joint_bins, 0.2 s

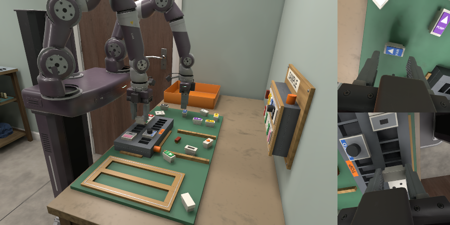R joints -44 16 30 121 0 13 134, 260 1 98, -1 -1 -100, -100 0 1, 44. L joints 13 22 35 104 0 20 -6, 383 265 79, -1 0 -100, 12 -99 0, 55. Torso joints 718. Base. Camera 630 -747 481, -28 87 -40, 95 32 3

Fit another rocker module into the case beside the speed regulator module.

128 133 131 126 128 122 128 92 127 132 131 126 127 121 129 149 128 128 128 128
